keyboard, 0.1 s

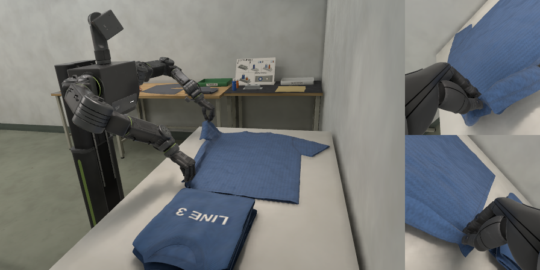R -95 537 989, 0 100 0, 95 0 -33, 0, tips 13 30 105, 19 42 105, 6 41 106, -11 38 102, -23 40 92. L -1 460 1487, -1 100 0, -94 -1 33, 0, tips 13 -31 106, 18 -42 105, 7 -42 106, -10 -38 103, -23 -40 92. Base. Camera 583, -3 34 94, 100 8 0

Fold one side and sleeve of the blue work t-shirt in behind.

R> d3 r1 s1 L> d12 r6 s5
